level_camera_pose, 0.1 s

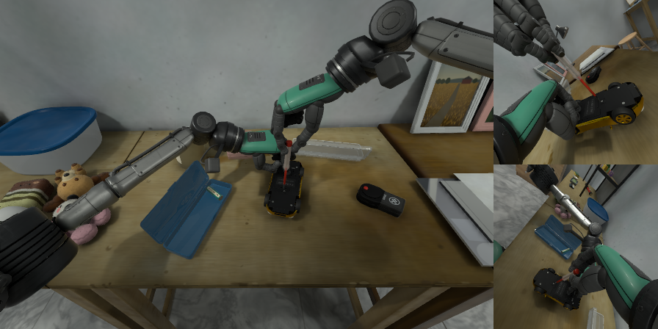R 78 252 333, -5 100 -4, -98 -4 20, 0, tips 14 39 123, 24 57 126, 6 51 124, -10 43 56, -22 41 51. L 85 368 387, 49 87 3, -87 49 -2, 0, tips 21 -44 80, 17 -51 125, 6 -43 74, -10 -40 66, -23 -39 60. Base. Head 5 25. Camera 418, -2 66 75, 100 2 0
R520563333495600496402496520000t500500500i500500500m500500500r500500500l500500500 L521592347549587503413549498000t500500500i500500500m500500500r500500500l500500500 B500500500 E500500

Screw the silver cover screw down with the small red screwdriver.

R520563333495600496403496524000t503510497i497487495m500501500l501499501 L521594347548588503412548498000i500498500m500499500r500501500l500501501 E499500
